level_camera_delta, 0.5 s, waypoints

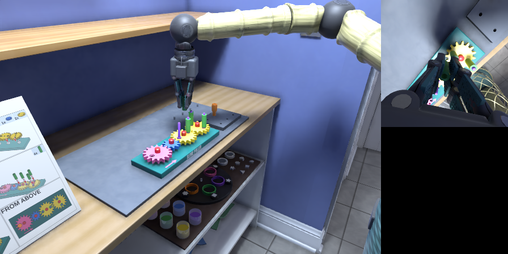R -19 346 876, 0 100 1, 97 1 -23, 11. Base. Camera 491, 0 45 89, 100 0 0

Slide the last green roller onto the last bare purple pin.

R485501414499500500489 B500500500
